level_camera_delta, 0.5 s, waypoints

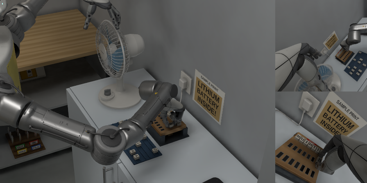R 148 1113 1422, 0 100 0, 89 0 45, 6, tips 16 34 134, 17 65 136, 7 49 68, -11 46 60. L -136 742 1562, 0 100 0, -99 0 -16, 104, tips 9 10 133, 25 -112 135, 6 -113 135, -11 -113 131. Base. Camera 1990, 0 56 83, 100 -1 0

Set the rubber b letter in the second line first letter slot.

R500506500500500500494t502517495i503483494m500500501r500500500 L500500500500500500500 B500500500
